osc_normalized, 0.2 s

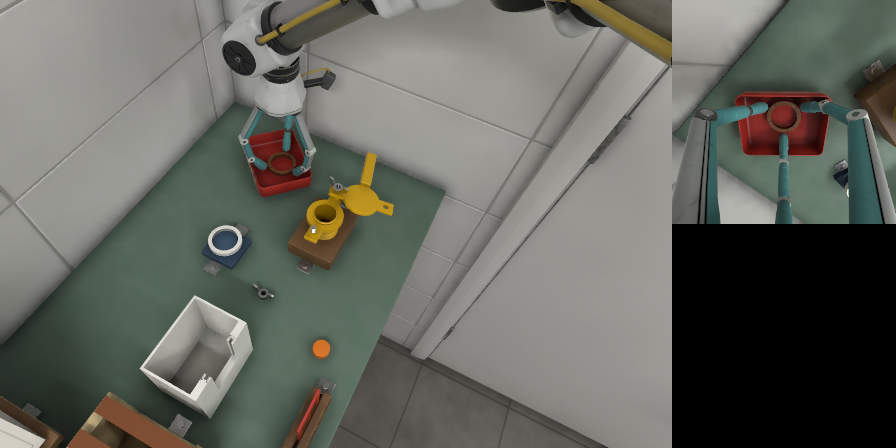R 323 -766 18, 0 0 -100, 6 100 0, 57, tips 0 -35 199, 30 18 199, -31 17 199. Base. Camera 220 -203 674, -1 -55 -83, -99 -9 8

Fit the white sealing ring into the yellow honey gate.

[0.001, 0.002, 0.126, 0.003, 0.001, 0.014, 0.33, 0.000, 0.000, 0.000, 0.000, 0.000, 0.000, 0.000, 0.000, 0.000, 0.000, 0.000, 0.000]
